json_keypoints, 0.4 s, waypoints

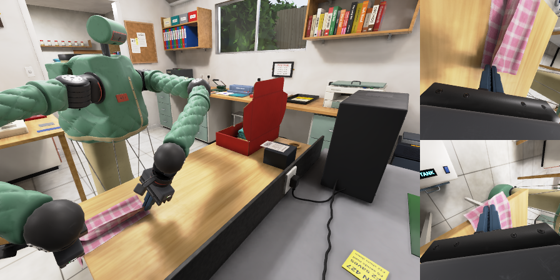R 514 -658 28, -57 22 -79, -74 29 61, 2. L 612 -462 27, -46 -11 -88, -85 33 41, 2. Base. Camera 1003 -838 468, -36 85 -39, 92 38 -2
{"right": {"points": [582.2, -684.5, 122.7, 521.7, -661.1, 21.1, 505.5, -654.7, 34.6]}, "left": {"points": [667.3, -449.0, 132.7, 602.5, -458.3, 31.5, 621.1, -465.5, 22.7]}, "base": [0.0, 0.0, 0.000]}

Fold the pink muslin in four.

{"right": {"points": [582.5, -685.2, 122.9, 528.8, -664.3, 15.7, 499.5, -652.9, 40.0]}, "left": {"points": [667.2, -448.9, 132.8, 601.9, -458.1, 31.9, 621.4, -465.6, 22.6]}}
